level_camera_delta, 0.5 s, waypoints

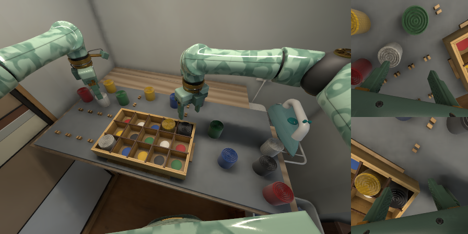R 55 383 349, -1 100 -1, 86 1 50, 68. L -340 361 455, -1 100 0, 51 0 -86, 72. Base. Camera 490, 0 76 65, 100 0 0

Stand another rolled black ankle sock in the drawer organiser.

R560501648501500499504 L500500500 B500500500
